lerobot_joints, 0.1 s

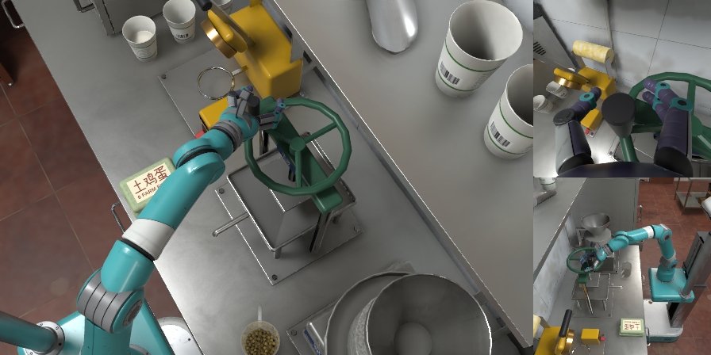R joints -28 17 73 -7 28 83, 580 271 467, 82 42 -39, 46 -89 0, 53, tips 0 -34 122, 10 33 123, -10 33 123. Torso joints 533. Camera 282 -214 1476, 20 31 -93, 86 -52 1
{"j1.pos": -27.5, "j2.pos": 16.5, "j3.pos": 72.7, "j4.pos": -7.2, "j5.pos": 27.8, "j6.pos": 83.2, "grip.pos": 50, "thumb_x.pos": 0.0, "thumb_y.pos": -34.3, "thumb_z.pos": 122.2, "index_x.pos": 9.7, "index_y.pos": 33.5, "index_z.pos": 123.0, "middle_x.pos": -9.7, "middle_y.pos": 33.5, "middle_z.pos": 123.0, "t1.pos": 532.6}

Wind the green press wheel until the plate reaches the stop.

{"j1.pos": -27.5, "j2.pos": 16.7, "j3.pos": 72.6, "j4.pos": -7.0, "j5.pos": 27.3, "j6.pos": 83.3, "grip.pos": 51, "thumb_x.pos": 0.0, "thumb_y.pos": -34.9, "thumb_z.pos": 122.3, "index_x.pos": 9.7, "index_y.pos": 34.1, "index_z.pos": 123.1, "middle_x.pos": -9.7, "middle_y.pos": 34.1, "middle_z.pos": 123.1, "t1.pos": 532.6}
